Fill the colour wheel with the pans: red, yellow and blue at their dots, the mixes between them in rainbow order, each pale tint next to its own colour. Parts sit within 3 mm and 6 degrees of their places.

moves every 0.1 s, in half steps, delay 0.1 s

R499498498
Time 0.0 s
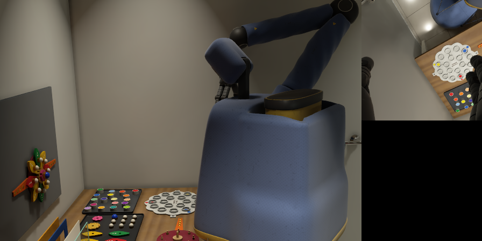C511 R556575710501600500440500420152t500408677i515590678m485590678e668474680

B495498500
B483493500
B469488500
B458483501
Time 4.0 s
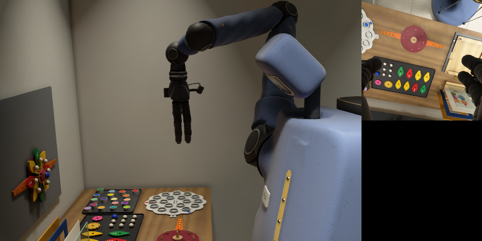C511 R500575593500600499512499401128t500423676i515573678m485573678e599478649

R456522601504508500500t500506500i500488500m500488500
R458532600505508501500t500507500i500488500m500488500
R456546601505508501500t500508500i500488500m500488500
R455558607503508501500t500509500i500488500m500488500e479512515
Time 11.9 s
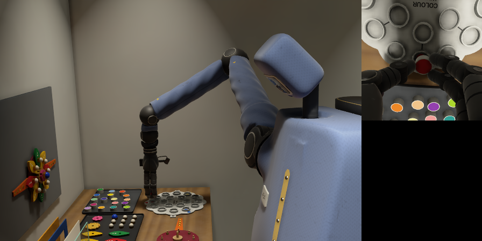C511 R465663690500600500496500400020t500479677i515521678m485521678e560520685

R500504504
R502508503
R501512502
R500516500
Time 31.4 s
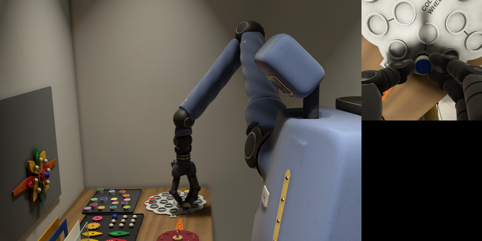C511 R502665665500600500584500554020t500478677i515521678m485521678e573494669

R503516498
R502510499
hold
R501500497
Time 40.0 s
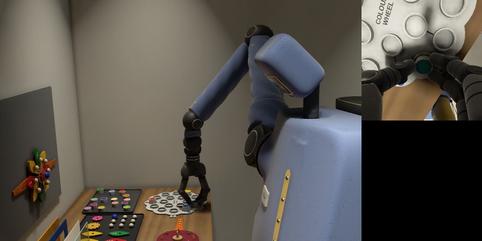C511 R511669674500600500595500530019t500479676i515521678m485521678e583498671

hold
R501498497t500504499i500497499m500497499
R501496497t500501500i500500501m500500501
R501490497t500499500i500502500m500501500
R501484497t500497500i500503500m500503500
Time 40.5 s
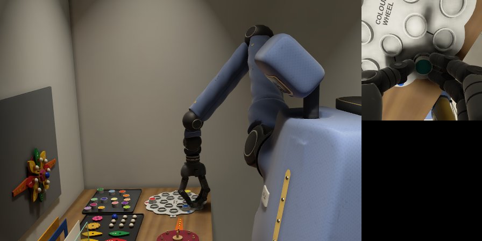C511 R511669674500600500595500530021t500478677i515521678m485521678e583498671

R496474498t500496499i500504499m500504499
R485468498
R454470497500502500500t500497500i500502500m500502500
R421476496
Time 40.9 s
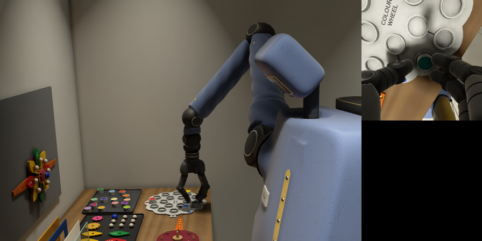C511 R510665674500600500595500530028t500474676i515525678m485525677e584496669

R390488496498502501500
R375494494498504501500
R368498491
R368498491500502500500
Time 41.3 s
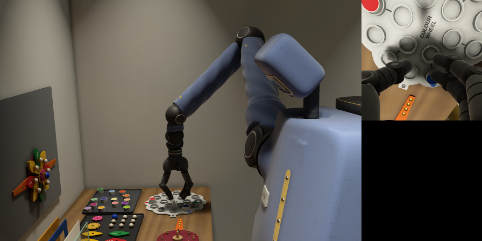C511 R489662674500600500596500528031t500473677i515526678m485526678e571501674

R369496492501502502500
R372496493501504502500
R379496493
R386498494501502502500
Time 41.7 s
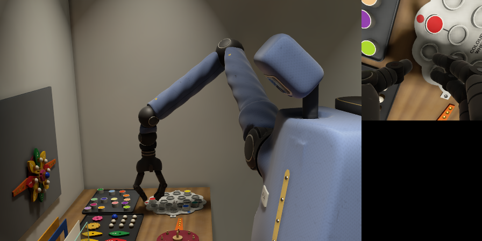C511 R461662673500600500596500526031t500473677i515526678m485526678e552512680

R400498493501502502500e425558515
R411498493
R418498496501502502500
R421498496
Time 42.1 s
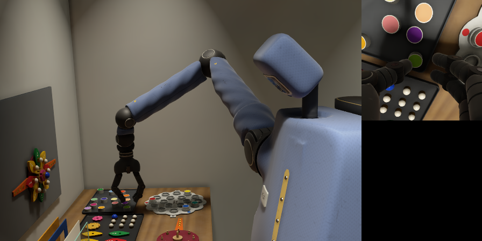C511 R439662672501600500597499525031t500473677i515526678m485526678e535521681

R420500495501502502500
R421502496
R425502496499502503500
R432504496500502504500
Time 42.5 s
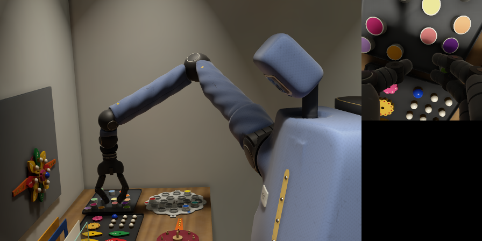C511 R422663671501600500597499524031t500473677i515526678m485526678e519524677

R446502495
R469500495501502502500
R489498497
R499498498
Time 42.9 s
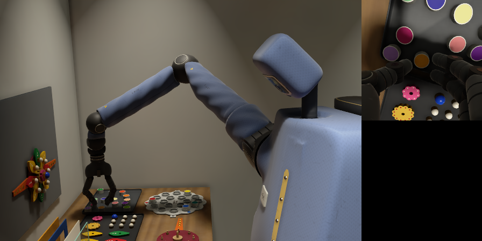C511 R410664671501600500597499522031t500473677i515526678m485526678e508524672

hold
R502496499
hold
R502498499
R504504500
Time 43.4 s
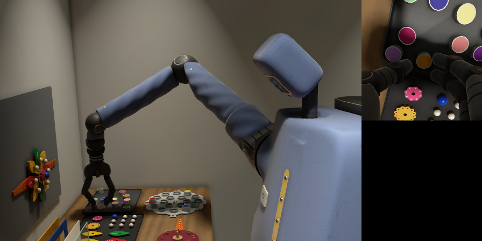C511 R409664671500600500598500522031t500473677i515526678m485526678e508525672

R505512501
R505518501
R504518500
R503514498
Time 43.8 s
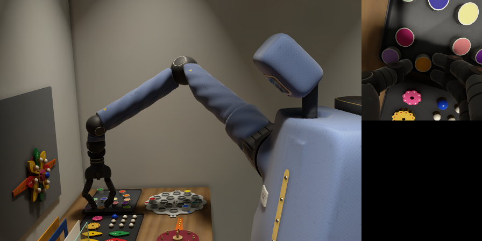C511 R410668671500600500598500522031t500473677i515526678m485526678e507526672

R502510496
hold
hold
R502494499
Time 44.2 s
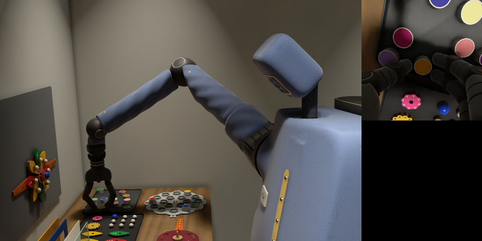C511 R410670671500600500598500522031t500473677i515526678m485526678e507527673

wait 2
Rt500504500i500497500m500497500
Rt500505500i500495500m500496500
Rt500505500m500496500
Rt500505500i500495500m500496500
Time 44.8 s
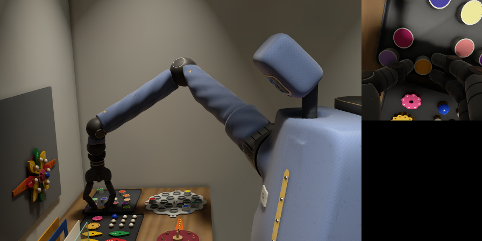C511 R410670671500600500598500522026t500476677i515524678m485524678e507527673

Rt500501500i500495500m500496500
Rt500502499i500499500m500499500
Rt500505498i500497499m500497499
Rt500509497i500496498m500496498
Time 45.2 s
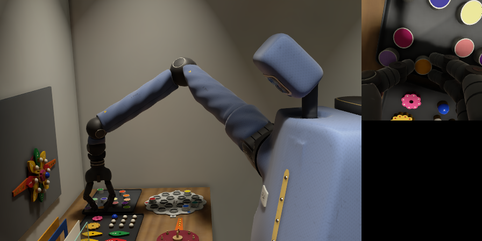C511 R410670671500600500598500522022t500477677i515521679m485522678e507527673

Ri500495498m500495498
R502490499t500509497i500494498m500494498
R503482498
R503470498
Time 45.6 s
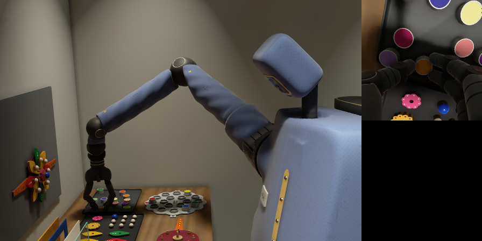C511 R410669671500600500598500522020t500479676i515521678m485522678e507527673

R507462500
R522458510500506500500
R542462519500512500500
R566472532500514500500e551476511
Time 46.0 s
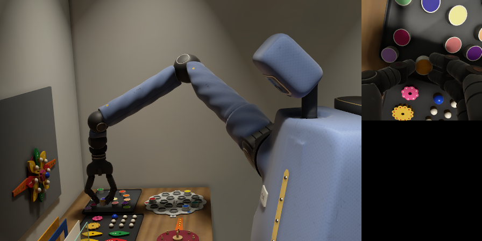C511 R413662673500600500598500519020t500479676i515521678m485522678e511524673

R582484544500514500500e548444490
R595488550500516500500e541420471
R607492554500518500500e546428475
R613494560502518499500e563458497
